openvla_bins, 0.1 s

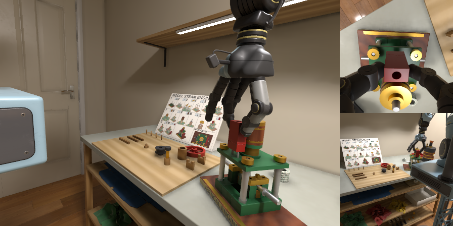R 166 25 399, -7 98 18, -24 -19 95, 29, tips 0 -28 175, 30 95 176, 0 25 177, -30 99 175. Camera 1096, 5 -99 -15

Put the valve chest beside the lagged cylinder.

128 129 128 129 128 127 24 128 128 128 128 128 128 128 128 128 128 128 128
